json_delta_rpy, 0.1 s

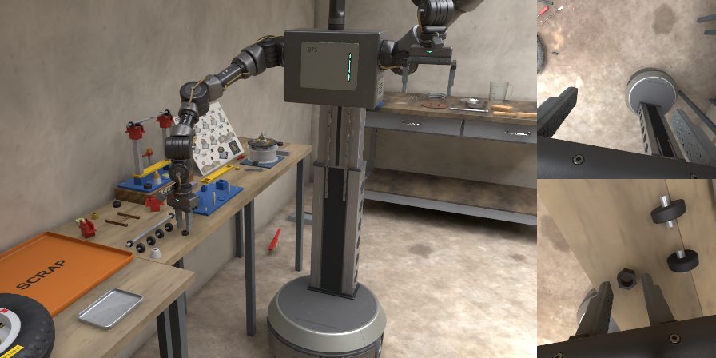R 575 -378 35, 0 0 -100, -22 -98 0, 34. L 448 373 541, 0 0 -100, 0 -100 0, 110. Base. Camera 1885 479 785, -87 -36 -35, -38 93 0

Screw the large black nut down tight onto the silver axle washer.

{"right": {"position": {"x": -0.2, "y": 0.1, "z": -4.9}}}
